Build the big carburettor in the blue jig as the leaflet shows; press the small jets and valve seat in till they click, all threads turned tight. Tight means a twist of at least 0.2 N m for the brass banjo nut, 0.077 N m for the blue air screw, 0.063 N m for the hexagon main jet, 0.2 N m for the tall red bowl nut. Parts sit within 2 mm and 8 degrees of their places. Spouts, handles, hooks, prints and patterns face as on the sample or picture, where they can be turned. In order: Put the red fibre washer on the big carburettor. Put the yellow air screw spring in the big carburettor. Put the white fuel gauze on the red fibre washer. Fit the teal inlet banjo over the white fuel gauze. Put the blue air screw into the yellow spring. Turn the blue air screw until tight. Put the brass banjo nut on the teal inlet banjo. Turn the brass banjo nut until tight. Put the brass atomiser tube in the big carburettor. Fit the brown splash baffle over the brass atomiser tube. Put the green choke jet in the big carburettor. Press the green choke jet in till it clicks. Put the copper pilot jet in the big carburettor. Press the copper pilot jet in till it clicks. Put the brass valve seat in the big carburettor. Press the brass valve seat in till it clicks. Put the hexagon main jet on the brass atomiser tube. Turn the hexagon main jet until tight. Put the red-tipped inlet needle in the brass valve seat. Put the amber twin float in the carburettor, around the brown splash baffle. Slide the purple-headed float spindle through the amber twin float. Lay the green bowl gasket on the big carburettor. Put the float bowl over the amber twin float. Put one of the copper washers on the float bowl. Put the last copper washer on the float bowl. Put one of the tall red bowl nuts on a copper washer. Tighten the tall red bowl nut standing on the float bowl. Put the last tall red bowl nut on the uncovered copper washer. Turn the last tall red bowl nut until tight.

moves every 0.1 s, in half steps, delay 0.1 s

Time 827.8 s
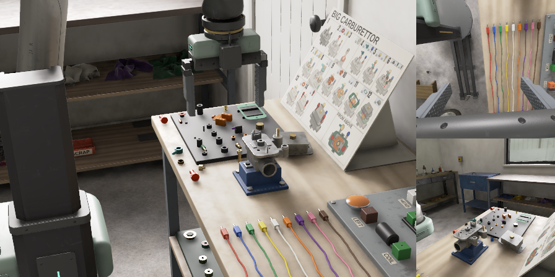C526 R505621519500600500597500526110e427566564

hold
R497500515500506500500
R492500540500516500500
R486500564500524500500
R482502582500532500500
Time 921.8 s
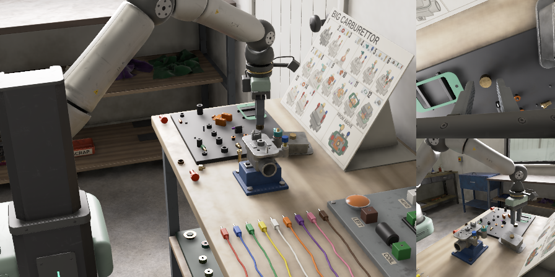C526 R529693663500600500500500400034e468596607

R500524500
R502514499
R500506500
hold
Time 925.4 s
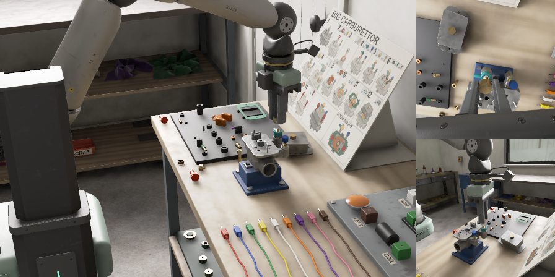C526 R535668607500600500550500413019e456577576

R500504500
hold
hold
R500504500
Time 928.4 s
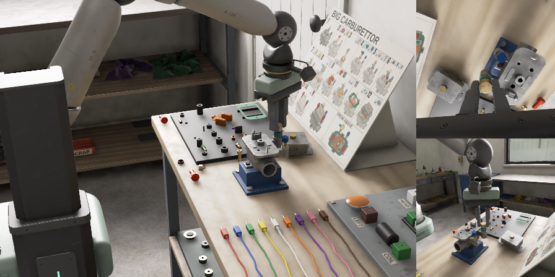C526 R536672607500600500424500435019e456578582

R499500498500602500500
R499500498500602500500
R499500498500600500500e498502513
R499500498500600500500
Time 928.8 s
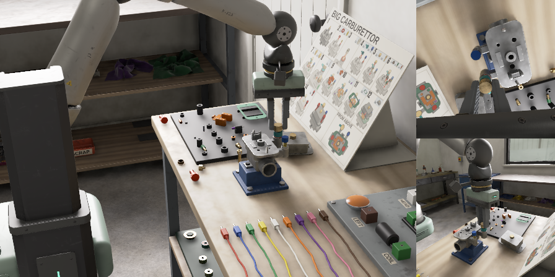C526 R536672607500600500400500506019e454578587

R499500498500602500500
R497500499500602500500
R497500499500594500500
R497500499501558502500
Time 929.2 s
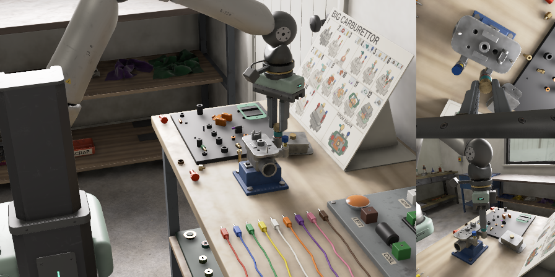C526 R536672607500600500432500574019e453579591

R497500499501520502500
hold
hold
R497500499500494500510
R497500499498482501509
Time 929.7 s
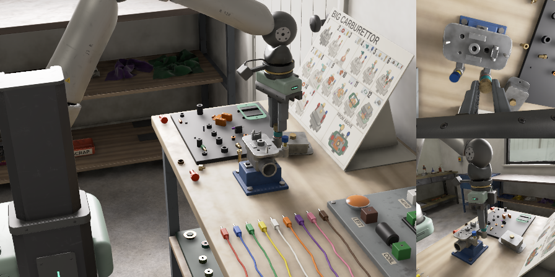C526 R536672607500600501446500584019e453579592

R498500501499446503500
R501500502501410502500e509496475
R501500497502394499500
R499500498502390499500
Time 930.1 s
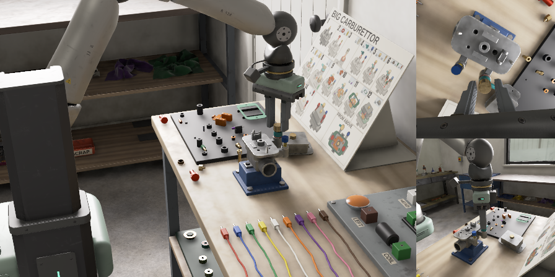C526 R536672607499600500418499558028e454579590

R499500503500390500500
R500500500500390500500
R500500500500390500500
R500500500500390500500e507500476
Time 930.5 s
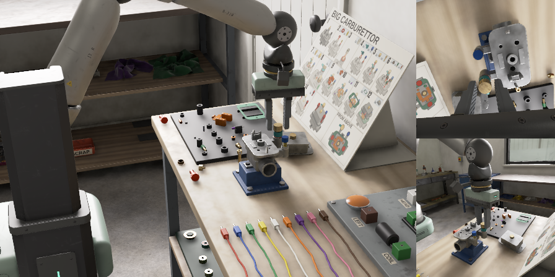C526 R535672607500600500402500478028e455578585

R500500500500390500500
R501500497500390500500
R500500500500390500500
R500500500500390500500
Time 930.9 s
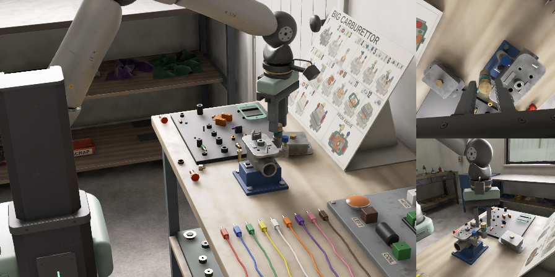C526 R535672607500600500451500413028e456578581

R500500500500390500500
R500500500500390500500e507502476
R500500500500390500500
R500500500500390500500
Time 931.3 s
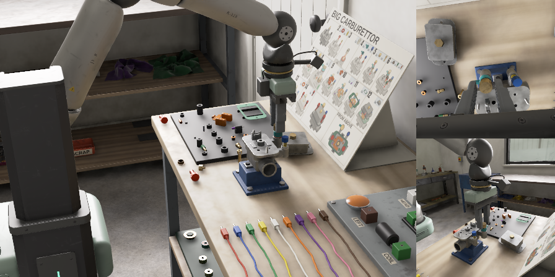C526 R535672607500600500532500405028e458578577

R501500502500390500500
R500500500500390500500
R500500500500390500500e509504475
R500500500500390500500
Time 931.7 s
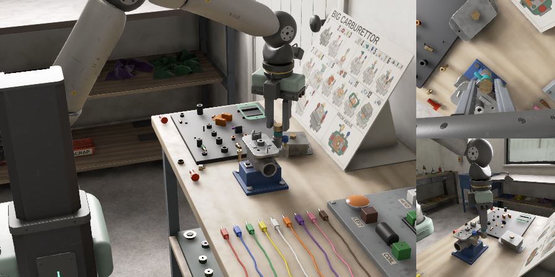C526 R536672607500600500592500460028e459579573

R502500499500390500500
R498500501500390500500
R500500500500390500500
R500500500500390500500e514508470
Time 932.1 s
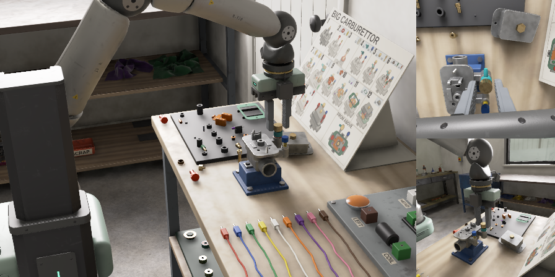C526 R536672607500600500591500542028e461580568

R500500500500390500500
R499502498500392500500
R500502500502392499500
R500500500500398500500
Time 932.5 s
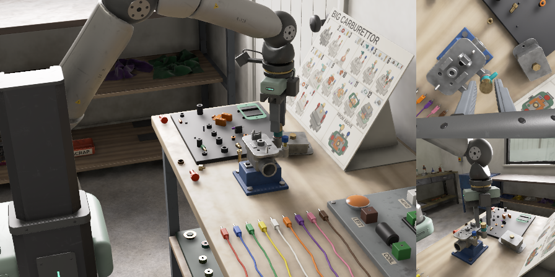C526 R535672607500600500530500595028e464582562

R500498500500436500500
R501500502500478500500
hold
hold
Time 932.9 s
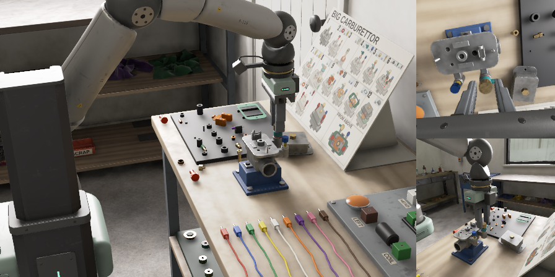C526 R536672607500600500481500598028e465583558

R500500500500502500491
R500500500500512500500
R500500500500548500500e497496506
R498500501500586500500
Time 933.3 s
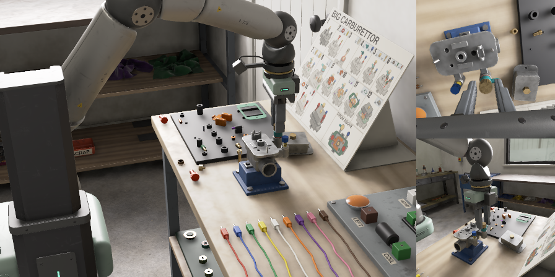C526 R536672607500600500490500599028e465583559

R500500500500602500500
R500500500500604500491
R500500500500606500500
R500500500500606500500
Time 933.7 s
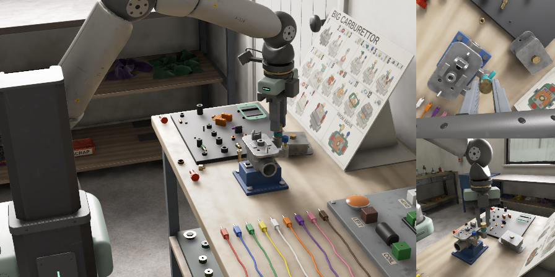C526 R536672607500600500561500579019e463581564

R500500500500604500500e491496518
R500500500501606502500
R500500500500606500500
R500500500500604500500
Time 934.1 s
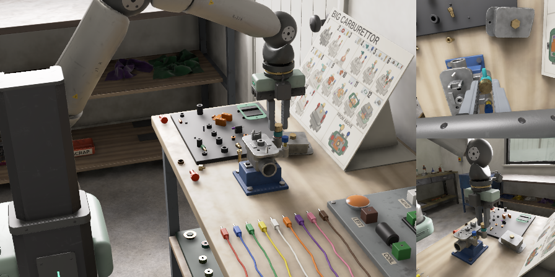C526 R536672607500600500599500510019e461580569

R500500500500604500500
R497500499500606500500
R497500499500606500500e494498514
R497500499500606500500
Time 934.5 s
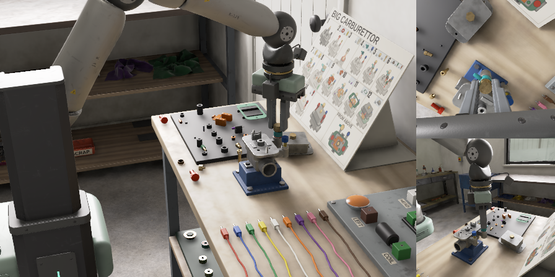C526 R536672607501600500577500436019e459579574

R497498499501606502500
R497498499501604502500
R497498499501604502500
R498498501501606502500
